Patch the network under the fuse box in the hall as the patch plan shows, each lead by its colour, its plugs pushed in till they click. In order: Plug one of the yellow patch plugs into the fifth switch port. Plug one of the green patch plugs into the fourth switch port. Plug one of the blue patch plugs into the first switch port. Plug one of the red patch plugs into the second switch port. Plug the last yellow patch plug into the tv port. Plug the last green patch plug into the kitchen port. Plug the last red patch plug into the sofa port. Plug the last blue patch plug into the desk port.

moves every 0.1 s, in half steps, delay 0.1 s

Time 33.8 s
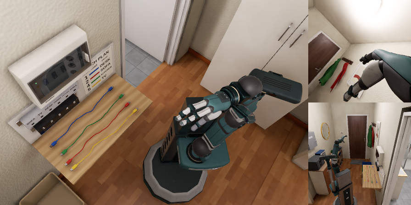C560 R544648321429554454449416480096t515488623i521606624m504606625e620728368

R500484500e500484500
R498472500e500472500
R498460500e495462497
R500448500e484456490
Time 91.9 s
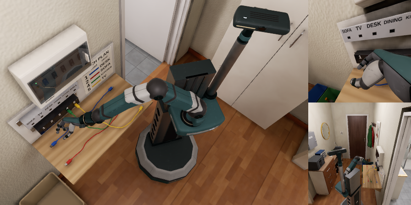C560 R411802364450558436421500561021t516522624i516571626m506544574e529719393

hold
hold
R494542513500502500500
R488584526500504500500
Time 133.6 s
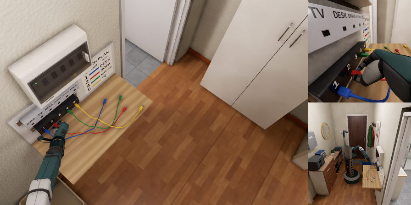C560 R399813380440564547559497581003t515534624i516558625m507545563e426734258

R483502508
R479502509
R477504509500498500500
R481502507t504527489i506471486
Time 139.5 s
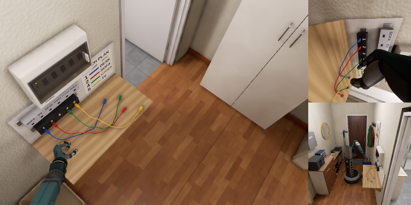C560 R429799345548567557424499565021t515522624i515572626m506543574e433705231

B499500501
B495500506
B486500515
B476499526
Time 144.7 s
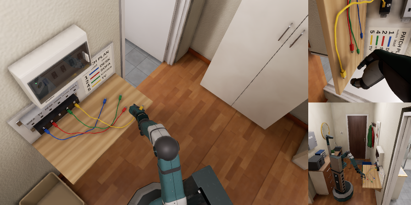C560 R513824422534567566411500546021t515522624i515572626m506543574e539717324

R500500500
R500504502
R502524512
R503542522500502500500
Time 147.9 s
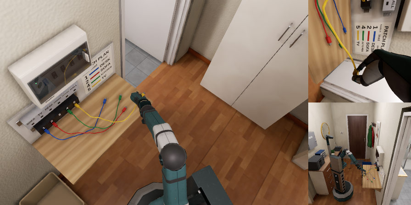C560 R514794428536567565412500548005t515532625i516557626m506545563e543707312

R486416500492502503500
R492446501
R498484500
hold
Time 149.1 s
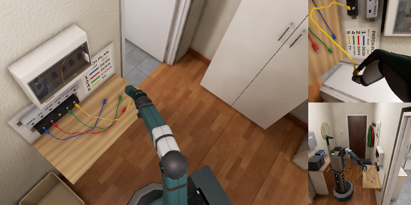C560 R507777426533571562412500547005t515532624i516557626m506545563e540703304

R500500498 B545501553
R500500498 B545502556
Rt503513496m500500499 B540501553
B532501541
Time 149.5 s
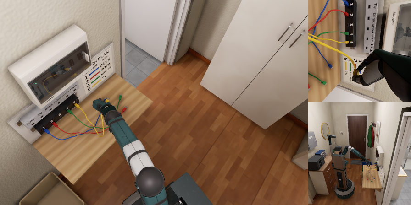C560 R461777399520571568404500529005t515532624i516557626m506545563e519703288

R504500501500500500500 B520500527
R502500502 B507500509
R505500505t501514496i502486495 B496499505
Rt501512496i502487495 B489499511
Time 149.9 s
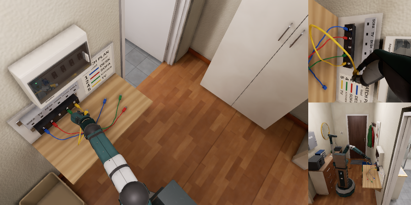C560 R443777384515571569402500521004t516532624i516557626m506545563e510703278

B482499520
R498500498 B476499528
R500500500 B469498534
B463498539
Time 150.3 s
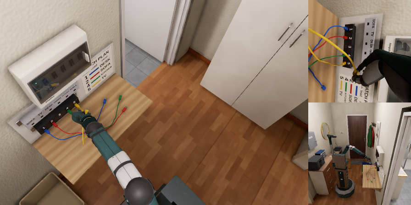C560 R443777385513571570402500518005t516531624i516557626m506545563e514703282

B457497542
B452497547
B447497550
R500500500 B443496553
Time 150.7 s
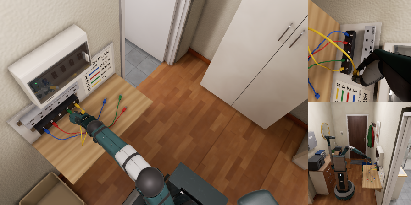C560 R438777384502571571400500503005t516531624i516557626m506545563e523703291

B439496557
B435496559
B433496562
R498500500 B431495564
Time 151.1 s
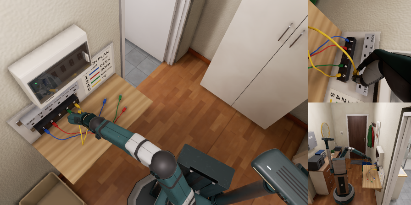C560 R434777384490571570401500486005t516531624i516557626m506545563e534703307

B429495566
B429495566
B430495565
B430495565
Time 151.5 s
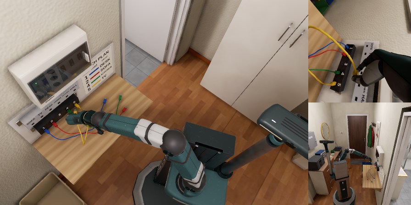C560 R430777382476571566406500465005t516531624i516557626m506545563e543703328

B431495564
B432495562
B436496559
B440496556
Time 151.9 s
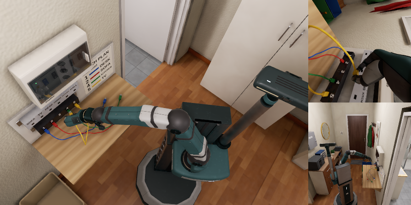C560 R426777380463571560415500447005t516531624i516557626m506545563e548703350

B443496553
B447497548
B452497543
R500500500 B458498539
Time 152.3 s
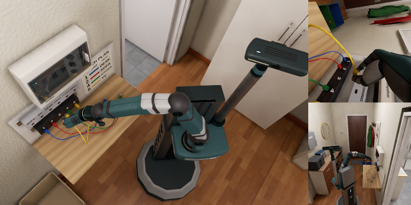C560 R423777377453571553425500433005t516531624i516557626m506545563e548703369

B463498532
B469498526
B476499519
R500500498 B483499512
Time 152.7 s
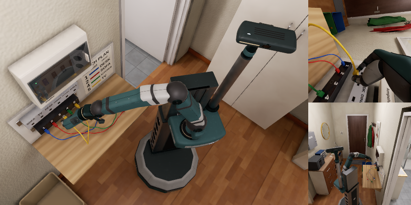C560 R421777375447571547434500425005t516531624i516557626m506545563e547703381

R500500500 B490499507
hold
hold
hold
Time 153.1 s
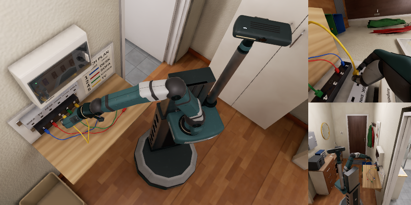C560 R420777376446571546435500424005t516531624i516557626m506545563e546703385

hold
hold
hold
hold
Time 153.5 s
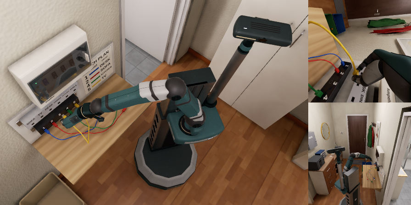C560 R420777376446571546435500424005t516531624i516557626m506545563e546703385

hold
hold
B500500500
R492500497
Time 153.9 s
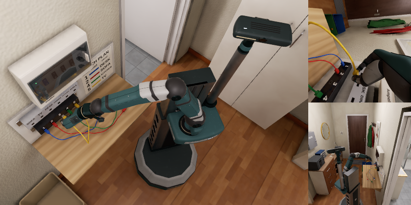C560 R420777375446571546436500424005t516531624i516557626m506545563e546703385

R460504488
R434508479500498500500
R428510478500498498500t502515495i502487495
R437506481t502518494i502484494
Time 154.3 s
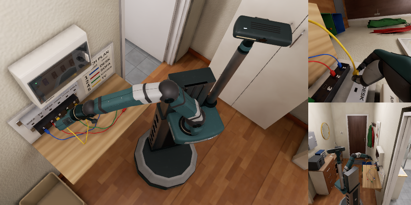C560 R412778373446571545436500423005t516531624i516557626m506545563e539707384

R447504485t503520493i503481492
R454504492t503523491i504478490
R462502501t503525490i505475488
R473500510500502502500t503526489i505474487
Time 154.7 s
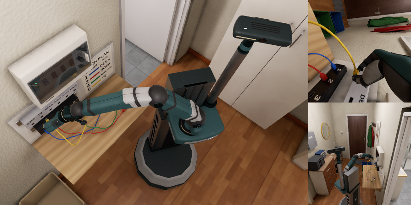C560 R399780371447572545436501423004t516533624i516557626m506545563e529716382

Rt503523491i504476489
Rt502519493i503481492
R500500500t501512497i502488496
hold
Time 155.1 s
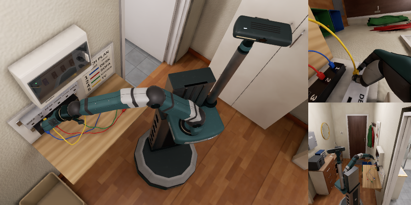C560 R396780372447571545436500423004t516532624i516557626m506545563e526719382

hold
hold
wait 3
R498498502
R497500505502500502500
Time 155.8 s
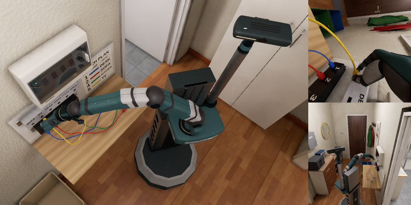C560 R396780372446571545436500423004t516532624i516558626m506545563e526719382

R495500505
R495500505
R495500505
R497500505
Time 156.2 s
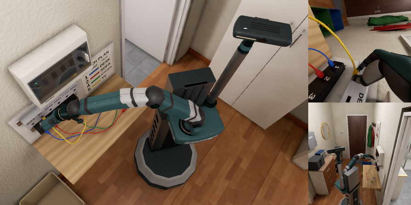C560 R395779373446570546436501423004t516532624i516558626m506545563e525719382

R497500505
R494498503
R495498505
R495500505500502500500t501514495i502485494
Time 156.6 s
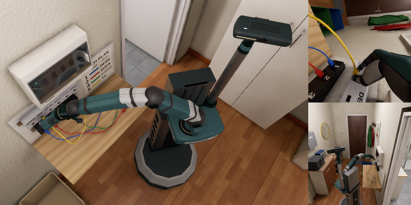C560 R394780374446570546436501424004t516532624i516558626m506545563e525720383

R495502507t501517494i502482493
R495502507t501519493i503480492
Rt501522491i504478490
R497502507t502525490i505475488
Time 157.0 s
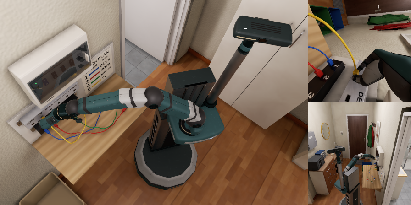C560 R394779374446570546435501424004t517532624i516557626m506545563e524721383

Rt502526489i505473487
hold
hold
Rt502525490
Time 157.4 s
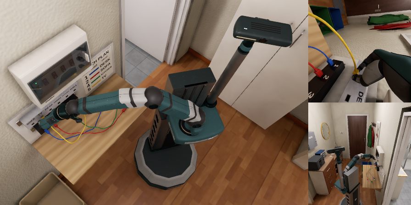C560 R394779374446570546435501424003t517533624i516557626m506545562e524721383

hold
R499500504t502526489i505472486
R497502505t502527489
R495502507i505471486
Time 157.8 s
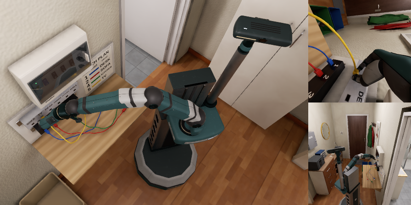C560 R393779374446570546435501424003t517533624i516557626m506545562e524721383

R494502511500502500500
R490502514
R488502516500502500500
R486502518
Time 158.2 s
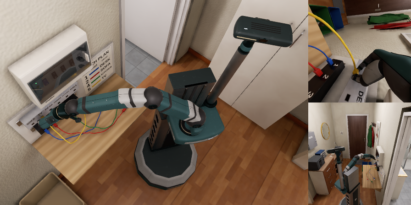C560 R393779375447570547435501424003t518533624i517557626m506545562e523722383

R485502520500502500500
R483502523
R483504523500502502500
R486504518
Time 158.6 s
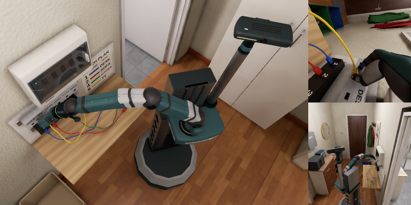C560 R391779376447571547434501425003t519533624i517557626m506545562e522723383

hold
hold
hold
R493502507
R498502500500500500500
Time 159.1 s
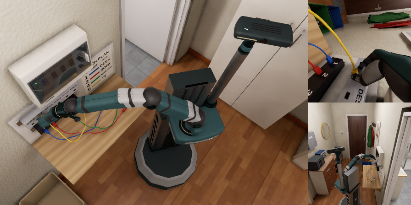C560 R391779376447570547434501425003t520533624i517557626m506545562e522723384

R500502498
R502502498500500500500
hold
R500502500
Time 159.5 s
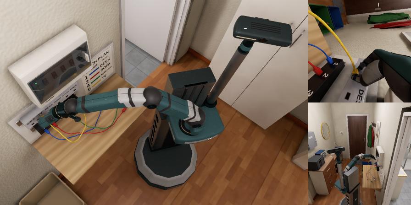C560 R392779376447571547434500425003t518533624i517558626m506545562e523722383

R500500498t501521492i504477489
R500500498500500500500t500513496i502484494m500501499
Rm500501500
Rt501518494i503482493
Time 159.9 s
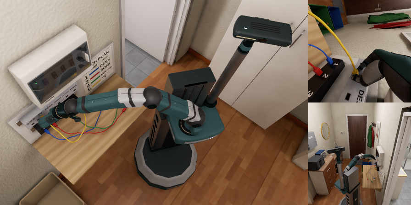C560 R392780376447571547434500425004t517532624i516557626m506545562e523722383

R500500500t501515495i503485494
R500500502t500505499i501495499
R498500502t500499500i500501500
Rt500497500i499503500
Rt500495500i499505500
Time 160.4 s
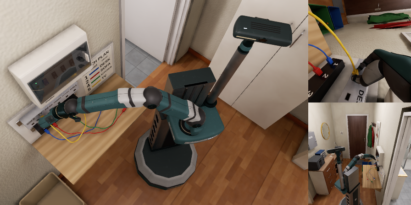C560 R392780376447570547434500424006t517531624i516558626m506546562e523722383

Rt499488500i499515499m500500503
R506494497t498491500i499512499m500498506
R526466486500496500500t499497500i500507500m500498508
R553438476500494502500t499501500i500501500m500500506
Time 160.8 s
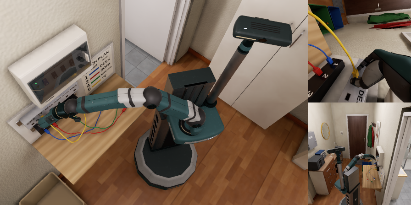C560 R392780376447571547434500424019t517522624i515568625m506545564e523722383

R581450488502496502500m500500502
R598478510502498502500t499501500m500500502
R602500522503498504500m500500502
R599508526503500504500
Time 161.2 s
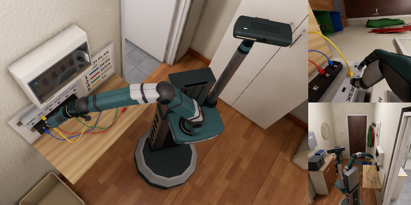C560 R408770373444569546437500422021t515522624i515571625m506544571e538708384

R561508518m500500502
R520504509
R499504504502500498500
Rm500500501
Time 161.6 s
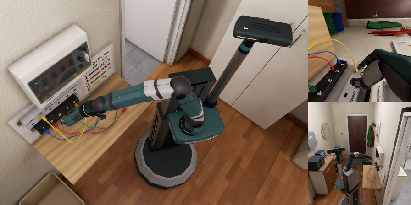C560 R422771377442567547437499422021t515522624i515571625m506544573e550701385

hold
hold
hold
hold
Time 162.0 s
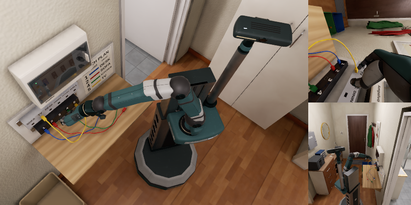C560 R422771377442567547437500422021t515522624i515571625m507544574e550701385

R500500500
R498500500
hold
hold
hold
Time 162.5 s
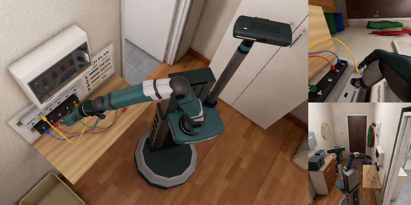C560 R421771377442567547437500422021t515522624i515571625m507544574e549701385

B502500498
B508500492
B516500484
B525500477
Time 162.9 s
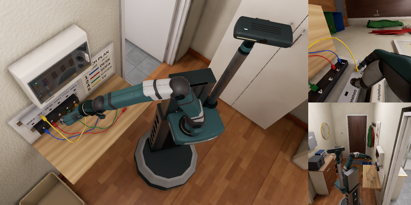C560 R421771378443567548436500423021t515522624i515571625m507544574e550701384

R502500500 B534499470
B541499462
R500500500 B547498457
B554498451
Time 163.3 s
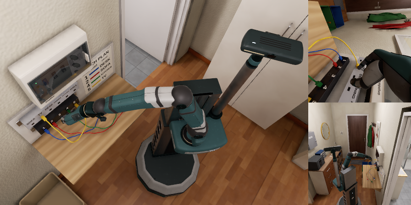C560 R423771379447567553429500429021t515522624i515571625m507544574e551701374

B559497446
B563497441
B566496439
B568496437
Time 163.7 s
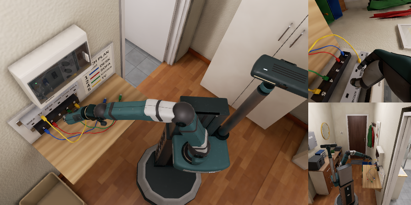C560 R427771381458567562417500444021t515522624i515571625m507544574e552701355

B569496437
R500500500 B568496437
B567496438
B565496440
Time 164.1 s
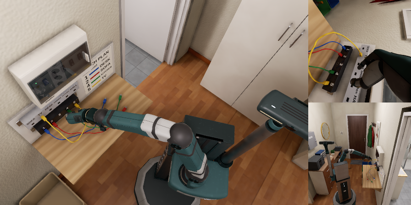C560 R431771382470567568409500459021t515522624i515571625m507544574e549701332

B561497445
B556497450
B550497453
R500500502 B544498459
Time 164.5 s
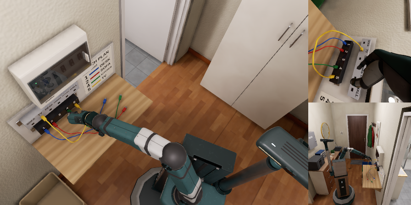C560 R435771383483567573403500477021t515522624i515571625m507544574e542701312

B537498468
B529499474
R500500502 B521499481
B512499489
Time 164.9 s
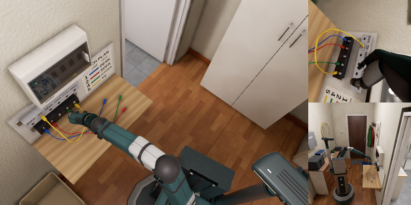C560 R437771382491567574401501487021t515522624i515571625m507544574e536701301

R500500500 B502499493
B488499485
R503500504 B473500466
B460501445
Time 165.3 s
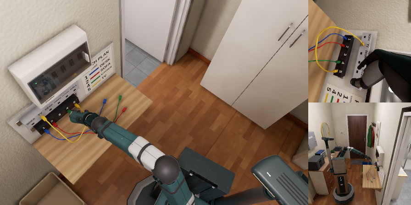C560 R440771387493567574401501490021t515522624i515571625m507544574e536701301

R503500506 B453502437
B454502440
B462502449
B475501465
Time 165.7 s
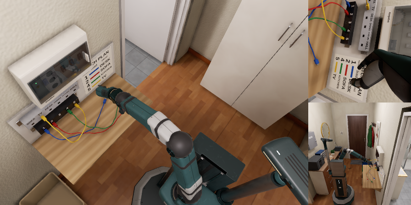C560 R469771425505567574400500506021t515522624i515571625m507544574e548701323

hold
R495500495
hold
hold
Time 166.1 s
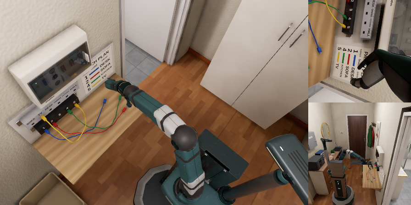C560 R476771433508567574401500511021t515522624i515571625m507544574e553701330

hold
hold
hold
hold
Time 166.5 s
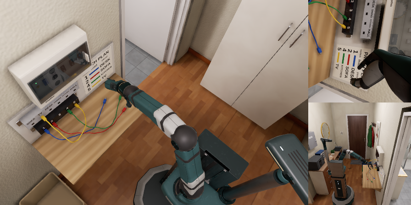C560 R476771433508567574401500510021t515522624i515571625m507544574e553701330

R503546506
R505592509500502500500
R508610513
R510608511500502500500
